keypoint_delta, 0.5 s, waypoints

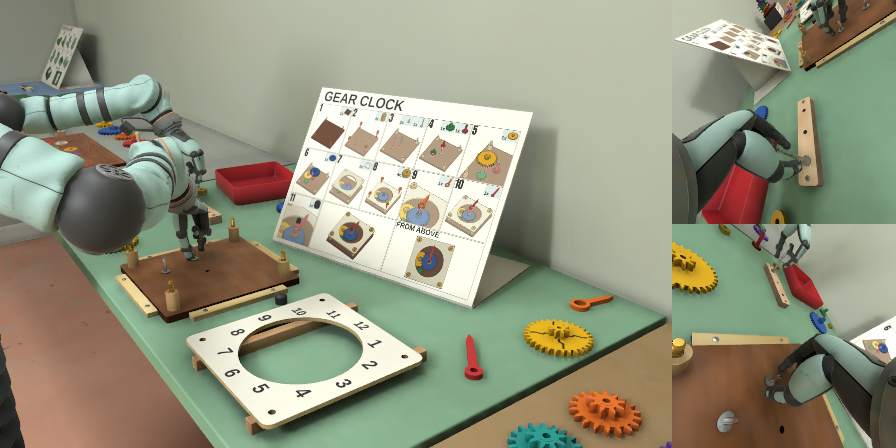R -251 431 1025, 0 100 0, 32 0 95, 15, tips 12 20 105, 12 59 106, 6 36 60. L -320 403 1328, 0 100 0, -92 0 40, 10, tips 12 -23 104, 13 -55 105, 5 -36 62. Base. Camera 461, -1 36 93, 100 2 0

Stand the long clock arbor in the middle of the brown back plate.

R579406379504500504494500496t501503500i500496500m500500501 L500500500496500501504500497t500500500i500500500m500500500 B500500500
